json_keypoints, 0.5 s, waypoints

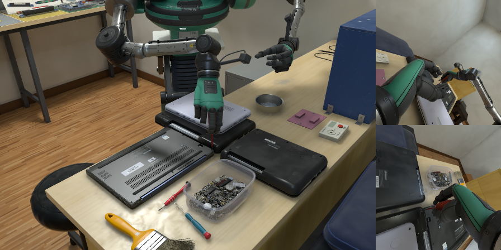R 583 5 97, -8 -5 -100, 100 -5 -8, 10, tips 15 33 124, 24 57 125, 6 58 125, -10 43 56, -22 42 51. L 363 211 207, 37 -93 -2, -93 -36 -3, 42, tips 15 -18 124, 23 -75 126, 6 -75 125, -10 -40 66, -21 -39 60. Base. Camera 1373 -137 584, -85 8 -51, 11 99 -2
{"right": {"points": [592.4, 11.5, 216.1, 568.3, 5.8, 97.8, 597.7, 4.2, 95.6], "thumb": [15.4, 33.0, 124.0], "index": [23.8, 57.4, 125.3], "middle": [6.2, 57.7, 124.7], "ring": [-9.8, 43.5, 55.8], "little": [-21.6, 42.3, 50.6]}, "left": {"points": [319.0, 322.6, 209.4, 334.1, 199.7, 205.9, 391.6, 222.2, 207.9], "thumb": [14.5, -18.1, 124.5], "index": [23.2, -74.8, 125.6], "middle": [5.9, -74.9, 125.4], "ring": [-10.2, -40.4, 66.1], "little": [-21.4, -38.8, 59.6]}, "base": [0.0, 0.0, 0.000]}

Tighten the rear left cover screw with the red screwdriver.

{"right": {"points": [592.3, 1.4, 213.8, 575.3, 12.5, 95.0, 587.5, -4.0, 93.5], "thumb": [15.3, 48.1, 119.0], "index": [22.7, 52.5, 123.7], "middle": [5.8, 49.0, 120.8], "ring": [-9.9, 43.6, 55.7], "little": [-21.2, 42.4, 50.5]}, "left": {"points": [319.4, 322.9, 209.2, 334.3, 200.0, 205.7, 392.1, 222.6, 207.7], "thumb": [14.6, -18.2, 124.5], "index": [23.2, -74.9, 125.5], "middle": [5.9, -75.0, 125.4], "ring": [-10.2, -40.5, 65.6], "little": [-21.1, -38.8, 59.6]}}
